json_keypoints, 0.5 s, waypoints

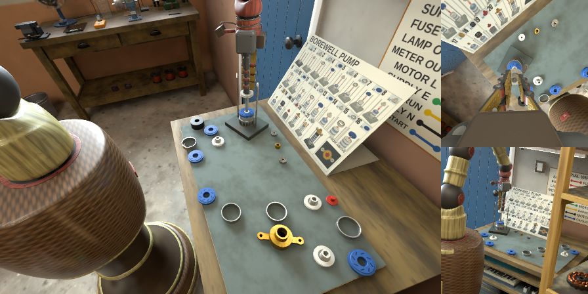R 634 -86 186, 1 0 -100, -79 -61 -1, 15. Base. Camera 218 -561 555, 36 59 -72, 81 -58 -8
{"arm": {"points": [633.5, -86.4, 306.1, 648.4, -75.4, 186.3, 620.4, -97.1, 186.0]}, "base": [0.0, 0.0, 0.000]}

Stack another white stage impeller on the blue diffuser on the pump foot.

{"arm": {"points": [635.5, -87.6, 242.1, 648.6, -77.5, 122.2, 623.4, -97.4, 122.1]}}
